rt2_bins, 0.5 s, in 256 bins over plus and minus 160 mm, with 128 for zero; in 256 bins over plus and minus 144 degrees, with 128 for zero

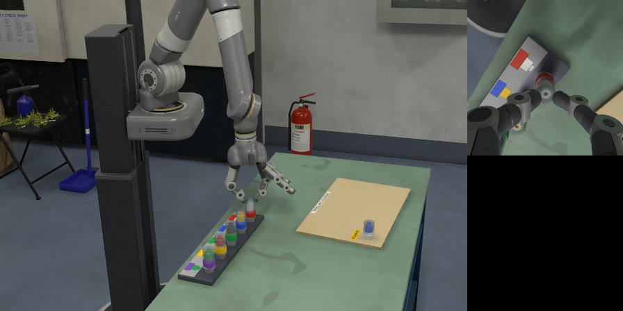R 357 -227 918, 3 1 -100, 94 35 3, 14, tips 0 -17 175, 30 124 157, 0 20 178, -30 122 160. Base. Camera 561 -1900 1718, -14 92 -37, 99 13 -3

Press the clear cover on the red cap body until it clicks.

0 128 128 144 128 128 128 231 128 129 127 128 128 128 128 130 128 128 125 131 128 128 128
